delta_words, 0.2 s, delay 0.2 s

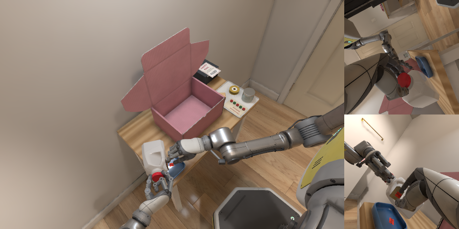R -69 773 319, -69 69 -19, -69 -72 -10, 11, tips 15 31 134, 16 69 135, 7 47 80, -11 44 71. L -124 752 249, -16 20 97, -98 3 -17, 35, tips 14 -23 134, 26 -75 135, 7 -73 136, -11 -46 61. Base. Camera 860, -7 81 59, 100 9 0

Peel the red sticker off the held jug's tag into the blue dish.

R down 7 tipaway 0 open 2t500500500i500503500m500500500r500500500 L right 1 tipaway 0 close 15t502458484i496525491m500516494r500500500 B500500500
